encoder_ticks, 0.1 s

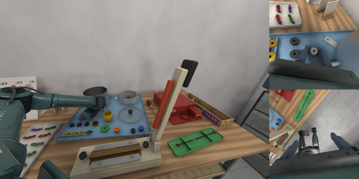R joints 157 35 -121 89 -39 105 -134, 369 -193 1225, 0 0 -100, 0 -100 0, 110. L joints 106 70 -128 100 -125 99 133, 395 552 864, -13 73 -67, 99 17 -1, 39. Torso joints 327. Base. Head 25 25. Camera 113 39 1288, 82 38 -42, 42 -91 0
3835,2443,672,3066,1608,3241,527,110,3251,2840,592,3190,630,3175,3564,39,327,0,0,2048,2332,2333

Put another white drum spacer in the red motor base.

3835,2442,672,3065,1608,3241,527,110,3249,2838,591,3187,630,3173,3564,2,327,0,0,2048,2330,2333
